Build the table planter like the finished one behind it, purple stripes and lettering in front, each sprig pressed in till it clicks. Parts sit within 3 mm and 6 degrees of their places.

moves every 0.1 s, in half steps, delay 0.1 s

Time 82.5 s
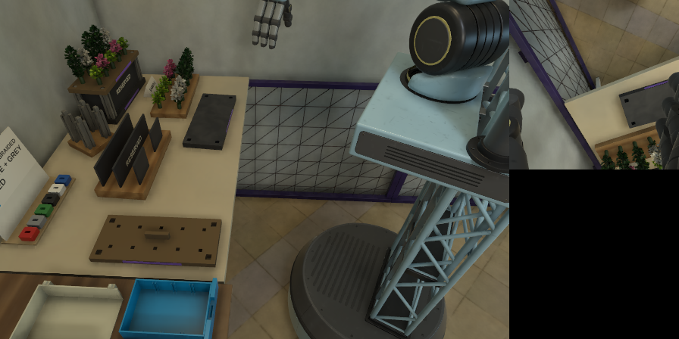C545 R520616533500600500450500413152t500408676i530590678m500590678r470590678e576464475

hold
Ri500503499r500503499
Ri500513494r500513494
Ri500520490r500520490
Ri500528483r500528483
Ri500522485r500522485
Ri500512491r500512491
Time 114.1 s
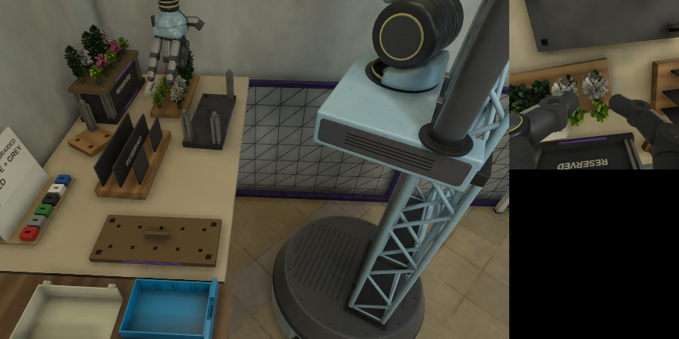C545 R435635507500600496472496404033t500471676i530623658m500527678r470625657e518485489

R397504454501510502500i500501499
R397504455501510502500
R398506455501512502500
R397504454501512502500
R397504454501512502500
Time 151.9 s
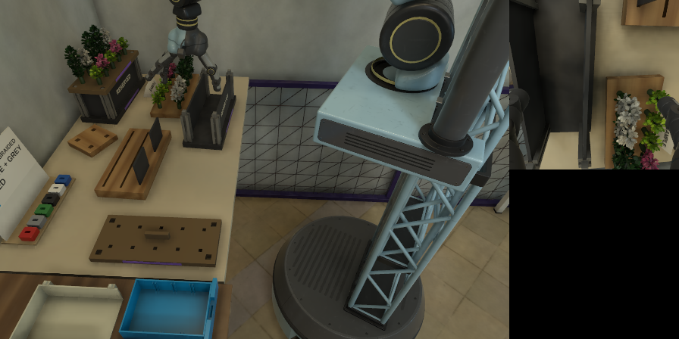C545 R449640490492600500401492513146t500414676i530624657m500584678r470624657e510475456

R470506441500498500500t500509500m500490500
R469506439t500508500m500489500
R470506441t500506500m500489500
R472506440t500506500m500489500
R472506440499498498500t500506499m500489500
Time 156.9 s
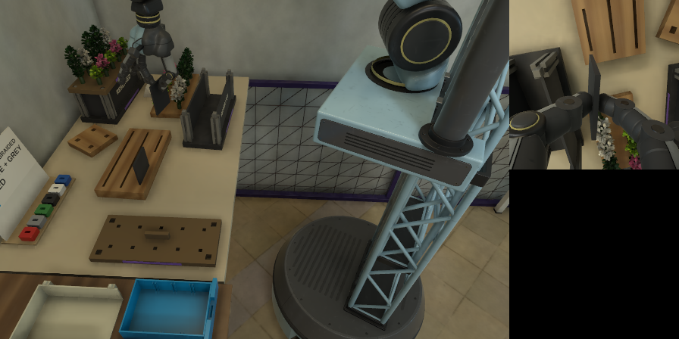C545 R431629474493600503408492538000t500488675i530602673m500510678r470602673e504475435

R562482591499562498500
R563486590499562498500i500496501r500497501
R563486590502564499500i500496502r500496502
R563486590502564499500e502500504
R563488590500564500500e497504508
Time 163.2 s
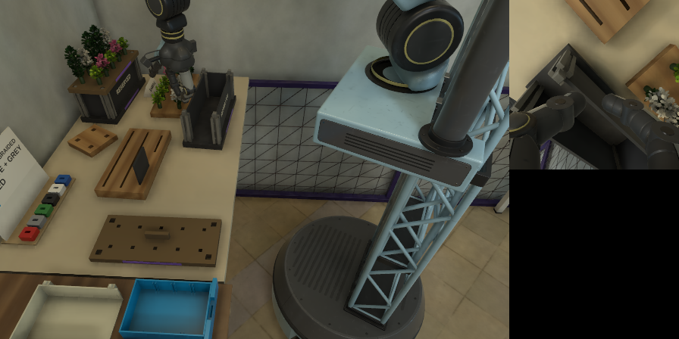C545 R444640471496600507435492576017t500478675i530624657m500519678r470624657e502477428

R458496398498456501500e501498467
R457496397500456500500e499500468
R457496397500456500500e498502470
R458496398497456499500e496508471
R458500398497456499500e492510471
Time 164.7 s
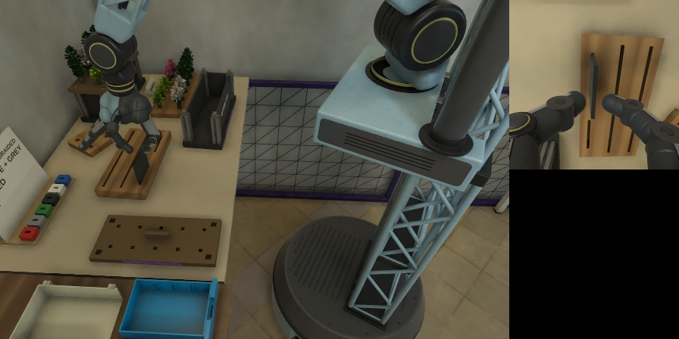C545 R422648420493600501401493509017t500478675i530624657m500519678r470624657e494485411

R500538504498502501500
R499548503t500504500m500496500
R499542503
R500524500m500496500
Rt500504500m500496500
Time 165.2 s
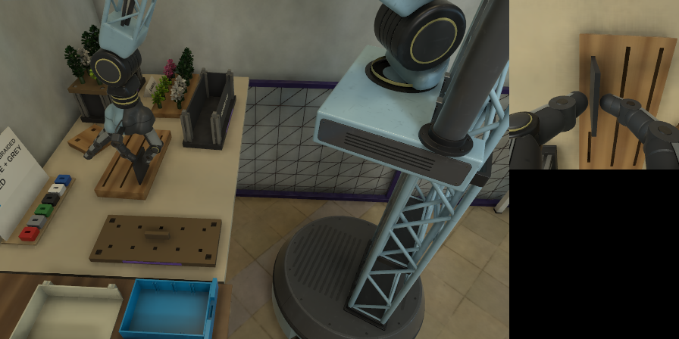C545 R422657421493600501401493510012t500481675i530624657m500516678r470624657e489490412

Rt500504500m500496500
Rt500504500m500496500
Rt500504500m500496500
Rt500504500m500496500
R503498501t500502499m500495498
R501480502t500509496i500494505m500484493r500494505
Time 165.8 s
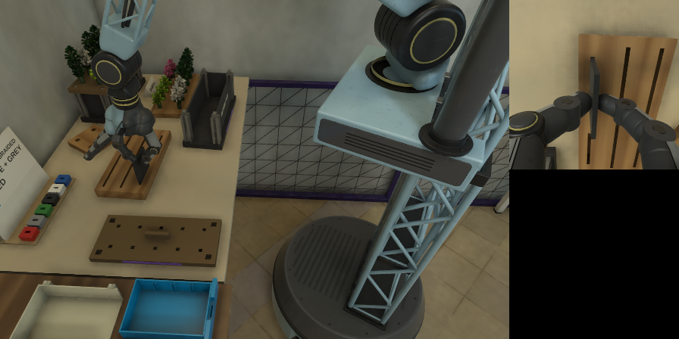C545 R421657421493600500401493510003t500486676i530624657m500512678r470624657e488491413

R501458502500498500500t500515492i500493506m500475486r500493506
R508440509501490502500t500517491i500492506m500474485r500492506
R521436519500478500500t500518492i500492506m500473486r500492506
R537436540500458500500t500517492i500492506r500492506
R552438558500440500500i500492505r500492505
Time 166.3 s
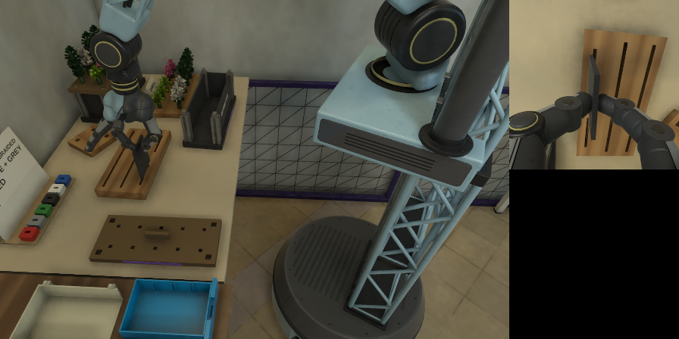C545 R423646422492600500400492502000t500487675i530616664m500510677r470616664e495483415

R559444564500432500500i500492505r500492505
R558452562499434498500i500492505r500492505
R555458561499436498500i500492505r500492505
R555460561499436498500i500492505r500492505
R558460562499436498500i500492504r500492504
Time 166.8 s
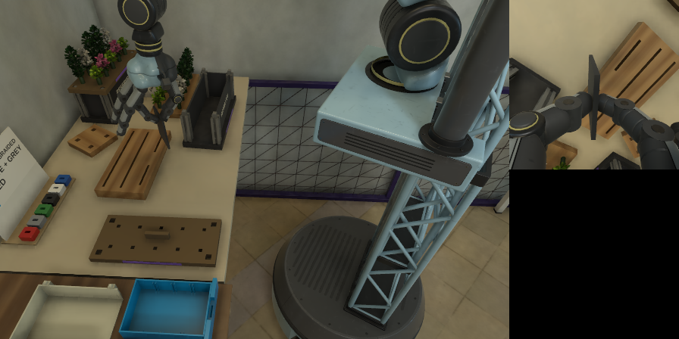C545 R438632438493600496416492447000t500487675i530604672m500510677r470604672e511470436

R555460561499436498500
R555464561499434498500e559476550
R556468563499434498500i500497501r500498501e557480545
R553478557500438500500e547486543
R542498545499452498500e527496536
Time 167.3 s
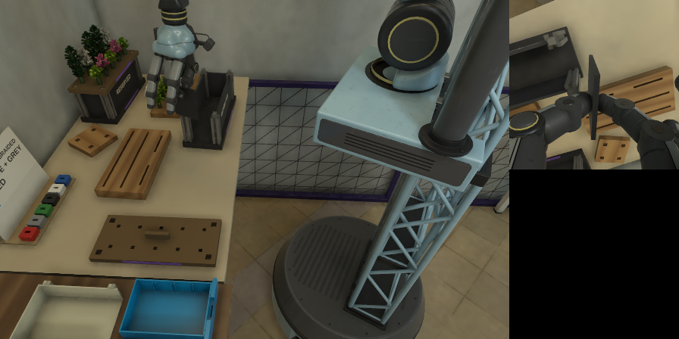C545 R453622454497600493462492408000t500487675i530596676m500510677r470596676e527463451

R528512529499468498500e507504525
R510512513499484498500e499504513
Re497500503
hold
R500500500
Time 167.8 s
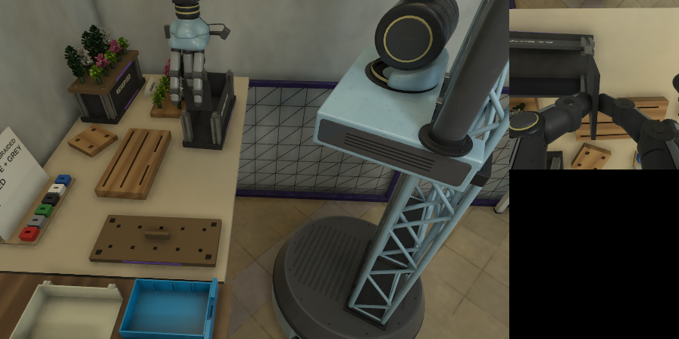C545 R460623460500600492487492401000t500487675i530594676m500510677r470595676e530463457

R501500502
R500504504
R499508507501500502500
R498514505
R499518503
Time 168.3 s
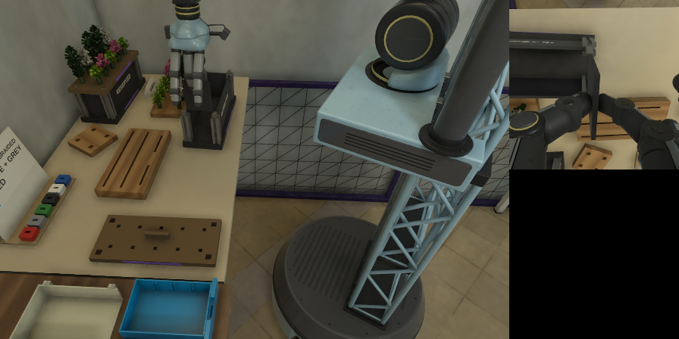C545 R459624461500600492487492401000t500487675i530594676m500510677r470595676e529463458

R500520500
R500520500
R500520500
R500520500
hold
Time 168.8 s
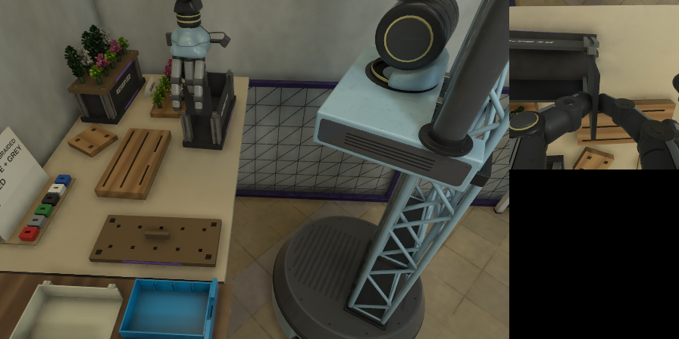C545 R459629462499600492487492401000t500487675i530594676m500510677r470595676e526466460

hold
hold
hold
R500518500
R500536500
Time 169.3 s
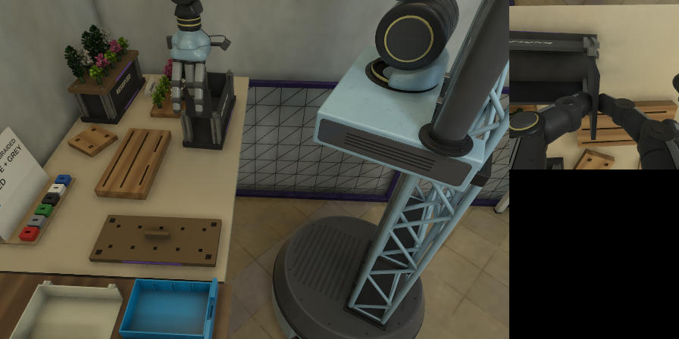C545 R459631462499600492487492401000t500487675i530594676m500510677r470595676e525466460

R500554500
R500560500
R501562502
R499560503
R500550500
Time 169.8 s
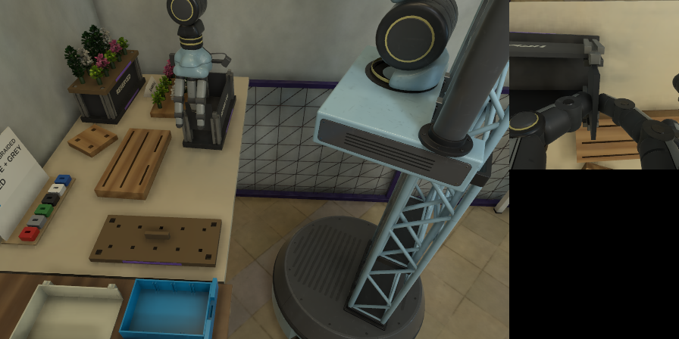C545 R459644462500600492487492401000t500487675i530594676m500510677r470595676e515474464

R500538500
R500526500
R501518502
R500510500
hold
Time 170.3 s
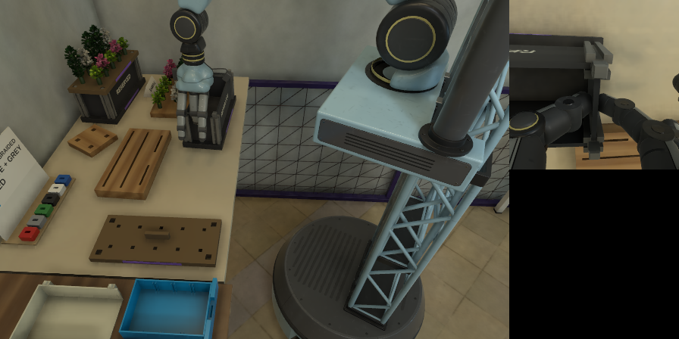C545 R459654462499600492487492401000t500488675i530594676m500510677r470595676e508480466

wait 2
R500504500t500508497m500486494
R500502500t500500501m500499500
Rt500499500m500501500
hold
Rt500499499m500500499
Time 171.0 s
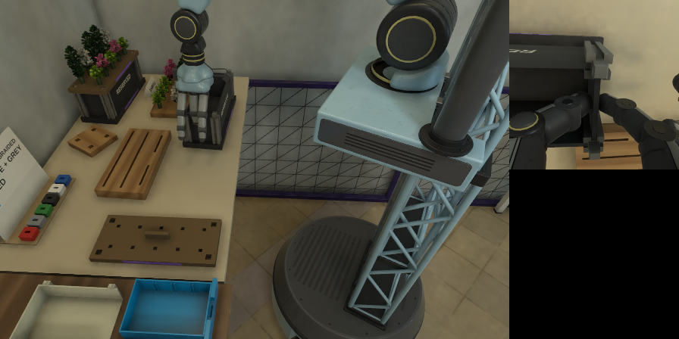C545 R459654462499600492487492401003t500486675i530594676m500512678r470595676e508480466

Rm500500499
Rt500495500i500502499m500504500r500502499
Rt500492500i500515492m500507500r500515492
Rt500493501i500517491r500522487
R502496499t500497501i500517490r500522486
R502480499t500499501i500515489m500501501r500514489
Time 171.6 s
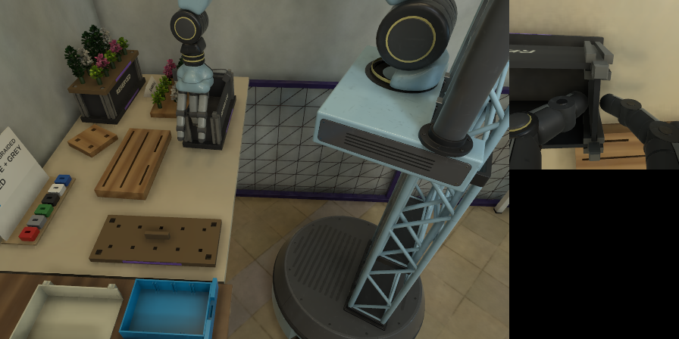C545 R459654462499600492487492401015t500480675i530605671m500518677r470607670e508480466

R500460500500502500500t500497501i500513490m500503501r500509493
R499440492500510500500i500510492r500505495
R497432479500520500500t500498500m500502500r500504497
R492446456500540500500i500503498
R488470438500558500500r500501499
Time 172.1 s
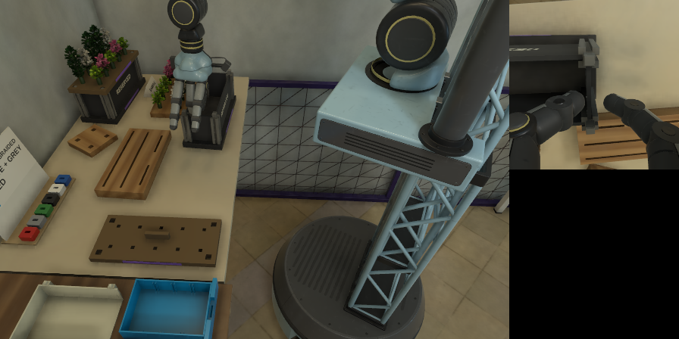C545 R459643460498600492480492402021t500477676i530623658m500521678r470623658e516472462

R485492430500564500500
R485504430500564500500
R486510434500562500500r500504496
R489514435499560498500r500503497
R487516436500560500500
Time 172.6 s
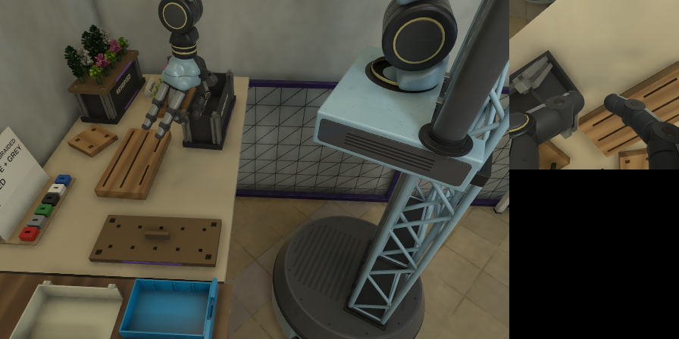C545 R455640443494600495430492429022t500477676i530625657m500522678r470621660e513469442

R488518438502560499500r500503497e476510410
R488518438502558499500r500503497e478512409
R487518436500558500500e481514412
R488518438500558500500r500503497
R488518438500560500500r500503497
